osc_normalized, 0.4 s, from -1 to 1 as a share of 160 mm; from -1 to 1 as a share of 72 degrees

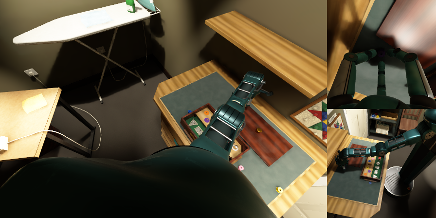R 696 -184 43, 5 -3 -100, -87 50 -6, 30, tips 0 -23 153, 20 12 153, -20 12 152. Base. Camera 92 29 703, 47 22 -86, 43 -90 0

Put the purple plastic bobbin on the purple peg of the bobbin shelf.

[0.013, -0.008, -0.007, 0.004, 0.001, 0.004, 0.60, 0.000, 0.000, 0.000, 0.000, 0.000, 0.000, 0.000, 0.000, 0.000, 0.000, 0.000, 0.000]
